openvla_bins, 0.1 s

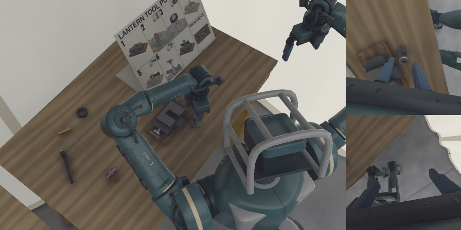R 420 -210 1237, -1 51 86, 91 -36 22, 110. L 85 -9 1346, 0 51 86, 30 82 -49, 40. Base. Camera 2096, 0 -51 -86

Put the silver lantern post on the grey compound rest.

128 128 128 128 128 128 255 128 133 136 128 128 128 92 128 128 128
